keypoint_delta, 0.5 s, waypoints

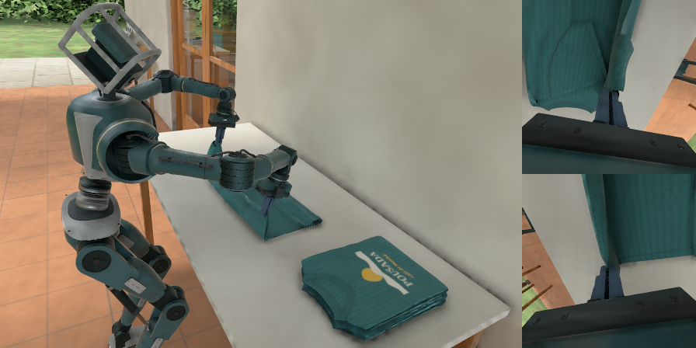R 49 661 1028, -27 95 -15, 84 31 44, 3. L -153 592 1476, -16 98 -8, -87 -17 -46, 3. Base. Camera 757, 3 45 89, 100 -6 0

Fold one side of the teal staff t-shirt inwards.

R525523514486493494477493489 L542543522499499498491499494 B500500500
